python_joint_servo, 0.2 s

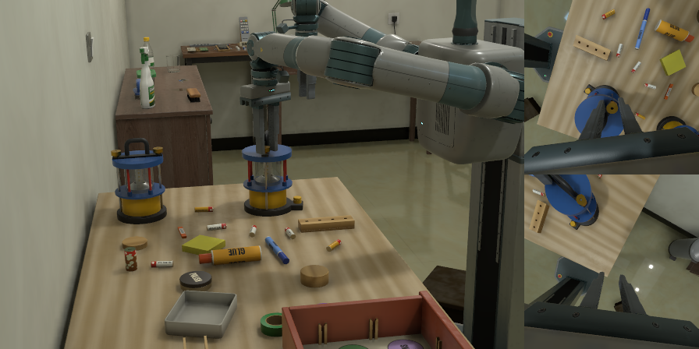R joints 130 63 -99 134 -59 96 62, 383 -300 267, 0 0 -100, 16 -99 0, 35. L joints 106 9 -94 89 105 -89 12, 581 -53 187, 0 0 -100, 92 39 0, 32. Torso joints 616. Base. Camera 1108 1728 688, -26 -92 -30, -96 28 -3
right.servo_j([2.268, 1.093, -1.730, 2.335, -1.024, 1.684, 1.084])
right.gripper.move(0.035)
left.servo_j([1.846, 0.155, -1.641, 1.550, 1.840, -1.550, 0.208])
left.gripper.move(0.032)
torso.move(0.616)
base.move(0.000, 0.000, 0.000)

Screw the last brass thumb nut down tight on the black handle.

right.servo_j([2.266, 1.094, -1.731, 2.337, -1.026, 1.682, 1.084])
left.servo_j([1.858, 0.152, -1.659, 1.550, 1.853, -1.534, 0.433])
left.gripper.move(0.021)
torso.move(0.617)
